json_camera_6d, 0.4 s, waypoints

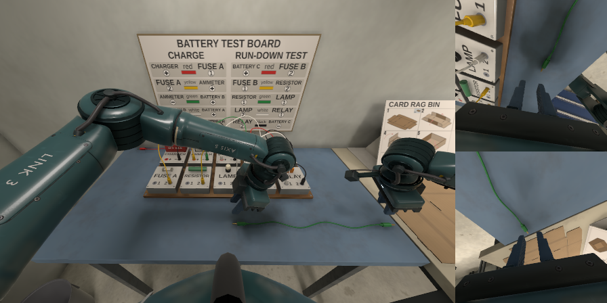R 454 155 435, 42 69 59, 18 -70 69, 24. L 23 154 438, -38 70 60, 12 68 -72, 24. Base. Head 0 38. Camera 472, 0 -79 -62
{"right": {"position": [0.454, 0.155, 0.435], "rotation": [-0.890, 0.179, 0.419, 0.185, -0.699, 0.691], "gripper": 0.024}, "left": {"position": [0.023, 0.154, 0.438], "rotation": [0.918, 0.203, 0.341, 0.119, 0.681, -0.723], "gripper": 0.024}, "base": [0.000, 0.000, 0.000], "head": [0.002, 0.664]}

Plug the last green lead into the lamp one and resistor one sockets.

{"right": {"position": [0.486, 0.194, 0.441], "rotation": [-0.762, 0.510, 0.399, 0.011, -0.606, 0.795], "gripper": 0.024}, "left": {"position": [0.048, 0.193, 0.444], "rotation": [0.790, 0.491, 0.368, -0.016, 0.616, -0.788], "gripper": 0.024}, "base": [0.000, 0.000, 0.000], "head": [0.001, 0.662]}
